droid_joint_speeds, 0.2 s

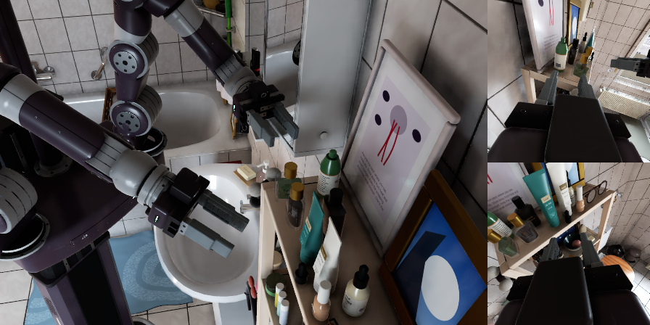R joints -17 -19 38 101 -143 11 146, 538 -72 1512, 92 16 -37, 17 -99 0, 45. L joints 23 7 -10 144 -63 -63 35, 479 175 1524, 87 -49 -9, -49 -87 0, 42. Torso joints 989. Camera 815 -446 2066, -42 62 -66, 83 56 0

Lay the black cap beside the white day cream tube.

done
